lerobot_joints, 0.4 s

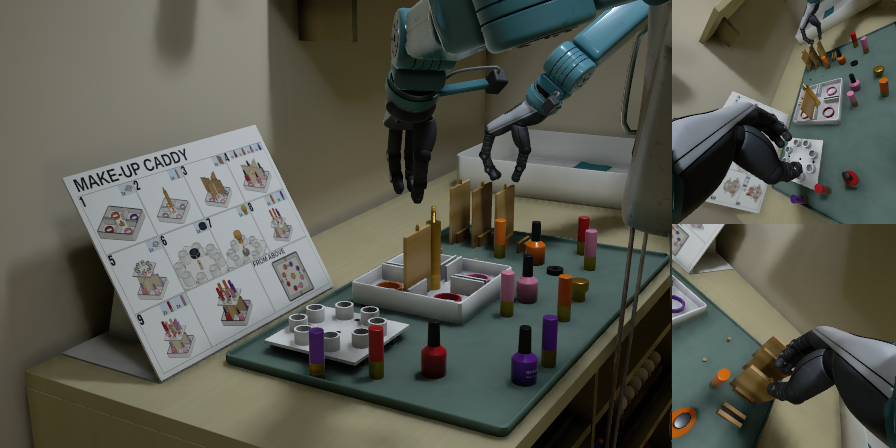R joints 81 58 -119 107 25 -44 88, 460 -291 146, 0 0 -100, 100 0 0, 24, tips 15 27 125, 24 66 125, 7 66 126. L joints 66 82 -84 130 69 -41 8, 356 259 258, 0 0 -100, -71 71 0, 35, tips 15 -22 124, 24 -72 125, 6 -72 125. Torso joints 468. Base. Camera -208 1301 562, 52 -80 -28, -84 -54 -2
{"right_j1.pos": 81.3, "right_j2.pos": 57.8, "right_j3.pos": -118.6, "right_j4.pos": 107.4, "right_j5.pos": 24.6, "right_j6.pos": -44.4, "right_j7.pos": 87.6, "right_grip.pos": 25, "right_thumb_x.pos": 15.4, "right_thumb_y.pos": 27.4, "right_thumb_z.pos": 124.7, "right_index_x.pos": 24.0, "right_index_y.pos": 65.8, "right_index_z.pos": 125.0, "right_middle_x.pos": 6.5, "right_middle_y.pos": 66.3, "right_middle_z.pos": 125.6, "left_j1.pos": 66.5, "left_j2.pos": 81.7, "left_j3.pos": -84.5, "left_j4.pos": 130.5, "left_j5.pos": 69.2, "left_j6.pos": -40.6, "left_j7.pos": 8.0, "left_grip.pos": 36, "left_thumb_x.pos": 15.3, "left_thumb_y.pos": -22.1, "left_thumb_z.pos": 124.0, "left_index_x.pos": 23.7, "left_index_y.pos": -71.8, "left_index_z.pos": 124.8, "left_middle_x.pos": 6.0, "left_middle_y.pos": -71.7, "left_middle_z.pos": 124.8, "t1.pos": 468.2, "forward.pos": 0.0, "left.pos": 0.0, "turn_left.pos": 0.0}

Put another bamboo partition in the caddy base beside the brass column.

{"right_j1.pos": 77.3, "right_j2.pos": 56.0, "right_j3.pos": -117.7, "right_j4.pos": 103.9, "right_j5.pos": 21.1, "right_j6.pos": -42.9, "right_j7.pos": 90.0, "right_grip.pos": 11, "right_thumb_x.pos": 15.4, "right_thumb_y.pos": 34.4, "right_thumb_z.pos": 124.7, "right_index_x.pos": 24.0, "right_index_y.pos": 60.4, "right_index_z.pos": 125.3, "right_middle_x.pos": 6.5, "right_middle_y.pos": 59.3, "right_middle_z.pos": 125.7, "left_j1.pos": 66.5, "left_j2.pos": 81.7, "left_j3.pos": -84.5, "left_j4.pos": 130.4, "left_j5.pos": 69.2, "left_j6.pos": -40.5, "left_j7.pos": 8.0, "left_grip.pos": 37, "left_thumb_x.pos": 15.4, "left_thumb_y.pos": -21.7, "left_thumb_z.pos": 124.0, "left_index_x.pos": 23.6, "left_index_y.pos": -71.9, "left_index_z.pos": 124.8, "left_middle_x.pos": 6.0, "left_middle_y.pos": -71.3, "left_middle_z.pos": 124.9, "t1.pos": 468.2, "forward.pos": 0.0, "left.pos": 0.0, "turn_left.pos": 0.0}
